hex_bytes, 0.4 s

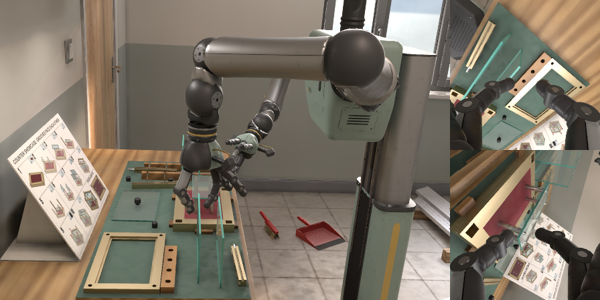R 48 535 1431, -44 41 -80, 3 -89 -46, 25, tips 0 -22 145, 23 100 131, 0 20 146, -23 96 135. L -32 437 937, 0 100 1, -79 0 -62, 26, tips 0 23 145, 23 -102 129, 0 -21 146, -23 -99 132. Base. Camera 656, 2 32 95, 100 -5 0

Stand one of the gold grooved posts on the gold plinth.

7DB7BA7C186C8EB768CC58008008008008008008008008008008247DF800800800800800800CBB800800800800800800800800800800800800800800800
